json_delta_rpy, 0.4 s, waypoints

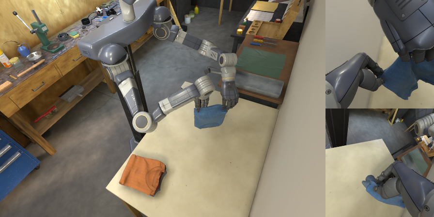R 455 -88 1072, 9 -15 -99, -48 86 -17, 3, tips 17 31 125, 22 50 126, 4 49 126, -13 48 122, -27 49 109. L 573 -23 1072, 5 -9 -99, -49 87 -10, 3, tips 13 -32 124, 21 -49 125, 4 -51 127, -12 -47 122, -28 -49 109. Base. Camera 715 -729 1859, -41 53 -75, 85 51 -10

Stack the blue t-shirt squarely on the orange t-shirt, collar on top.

{"right": {"position": {"x": 52.1, "y": -121.1, "z": 6.4}, "rotation": {"roll": -9.9, "pitch": -5.1, "yaw": 25.6}, "grip": 0.00, "thumb": {"thumb_x": 3.8, "thumb_y": 42.8, "thumb_z": -21.5}, "index": {"index_x": -3.9, "index_y": -24.1, "index_z": -12.6}, "middle": {"middle_x": 1.1, "middle_y": -13.0, "middle_z": -7.9}, "ring": {"ring_x": 0.1, "ring_y": -0.7, "ring_z": -0.4}, "little": {"little_x": -0.4, "little_y": 0.2, "little_z": 0.0}}, "left": {"position": {"x": 14.6, "y": -76.1, "z": 6.1}, "rotation": {"roll": -3.8, "pitch": -2.2, "yaw": 25.3}, "grip": 0.00, "thumb": {"thumb_x": 7.7, "thumb_y": -41.5, "thumb_z": -20.9}, "index": {"index_x": -3.0, "index_y": 23.8, "index_z": -12.4}, "middle": {"middle_x": 1.0, "middle_y": 15.2, "middle_z": -8.6}, "ring": {"ring_x": 0.0, "ring_y": -0.4, "ring_z": 0.0}, "little": {"little_x": 0.1, "little_y": -0.7, "little_z": 0.0}}, "base": {"forward": -0.2, "left": 0.0, "turn_left": 0.0}}
